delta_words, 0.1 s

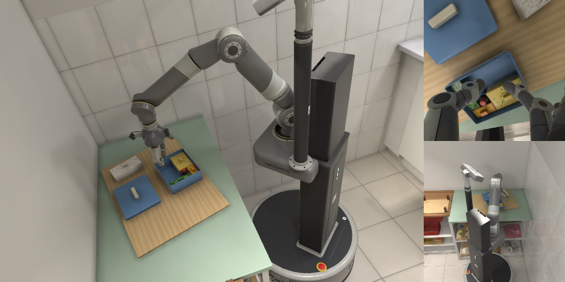R -369 902 1005, -1 100 0, 3 0 100, 33, tips 0 -29 176, 30 124 158, 0 27 178, -30 124 158. Base. Camera 1019, -11 64 76, 99 16 0

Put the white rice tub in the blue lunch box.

R left 52 down 1 away 14 cw 14 tipleft 1 open 1t500500500i500500500m500500500r500500500 B500500500
